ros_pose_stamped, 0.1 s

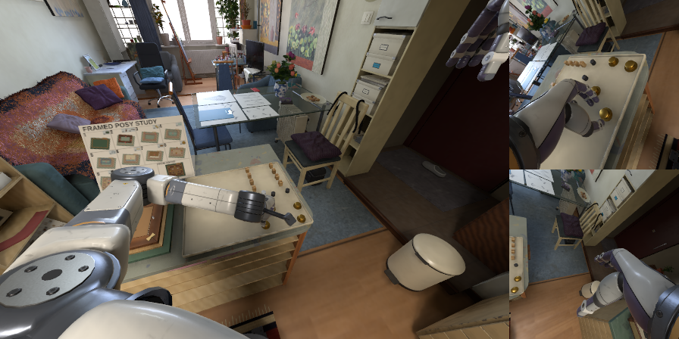R 591 -161 543, 0 0 -100, 100 0 0, 96, tips 15 -12 123, 21 106 124, 4 106 125, -13 107 122, -28 104 102. L 462 145 56, 0 0 -100, -100 -5 0, 36, tips 15 -21 124, 24 -72 125, 7 -72 125, -10 -40 66, -22 -39 59. Base. Head 25 41. Camera 126 35 601, 68 32 -66, 42 -91 0
right_pose: {position: {x: 0.5909, y: -0.1609, z: 0.5430}, orientation: {x: -0.707, y: -0.707, z: 0.000, w: 0.000}}
right_gripper: {position: 0.0960}
right_thumb: {thumb_x: 0.0149, thumb_y: -0.0120, thumb_z: 0.1231}
right_index: {index_x: 0.0211, index_y: 0.1056, index_z: 0.1242}
right_middle: {middle_x: 0.0039, middle_y: 0.1063, middle_z: 0.1253}
right_ring: {ring_x: -0.0125, ring_y: 0.1067, ring_z: 0.1216}
right_little: {little_x: -0.0281, little_y: 0.1044, little_z: 0.1022}
left_pose: {position: {x: 0.4625, y: 0.1452, z: 0.0556}, orientation: {x: -0.723, y: 0.691, z: 0.000, w: 0.001}}
left_gripper: {position: 0.0362}
left_thumb: {thumb_x: 0.0152, thumb_y: -0.0212, thumb_z: 0.1244}
left_index: {index_x: 0.0238, index_y: -0.0724, index_z: 0.1250}
left_middle: {middle_x: 0.0067, middle_y: -0.0723, middle_z: 0.1254}
left_ring: {ring_x: -0.0098, ring_y: -0.0402, ring_z: 0.0659}
left_little: {little_x: -0.0217, little_y: -0.0389, little_z: 0.0593}
base: {forward: 0.0000, left: 0.0000, turn_left: 0.000}
head: {pan: 0.433, tilt: 0.720}

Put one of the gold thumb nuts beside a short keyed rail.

right_pose: {position: {x: 0.5909, y: -0.1608, z: 0.5431}, orientation: {x: -0.707, y: -0.707, z: 0.000, w: 0.000}}
left_pose: {position: {x: 0.4625, y: 0.1451, z: 0.0516}, orientation: {x: -0.723, y: 0.691, z: 0.000, w: 0.001}}
left_gripper: {position: 0.0364}
left_thumb: {thumb_x: 0.0155, thumb_y: -0.0209, thumb_z: 0.1242}
left_index: {index_x: 0.0237, index_y: -0.0724, index_z: 0.1250}
left_middle: {middle_x: 0.0067, middle_y: -0.0724, middle_z: 0.1254}
left_ring: {ring_x: -0.0099, ring_y: -0.0403, ring_z: 0.0657}
left_little: {little_x: -0.0215, little_y: -0.0389, little_z: 0.0595}
